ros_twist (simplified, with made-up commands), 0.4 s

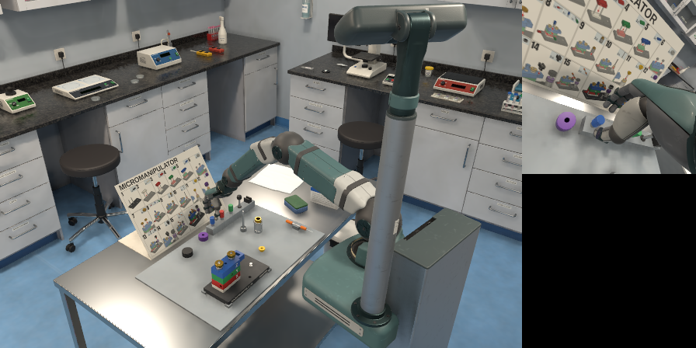R 790 -8 95, 1 9 -100, 99 -15 0, 43, tips 15 18 124, 24 75 126, 6 75 125. Base. Camera -471 875 1125, 65 -58 -49, -67 -74 0

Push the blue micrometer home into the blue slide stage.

twist: {linear: {x: -0.004, y: 0.003, z: -0.054}, angular: {x: 0.01, y: -0.03, z: 0.00}}
gripper: {position: 0.031}
thumb: {thumb_x: 0.001, thumb_y: 0.015, thumb_z: -0.001}
index: {index_x: 0.000, index_y: -0.016, index_z: -0.003}
middle: {middle_x: 0.002, middle_y: -0.013, middle_z: 0.000}
cmd_vel: {linear: {x: 0.000, y: 0.000}, angular: {z: 0.000}}
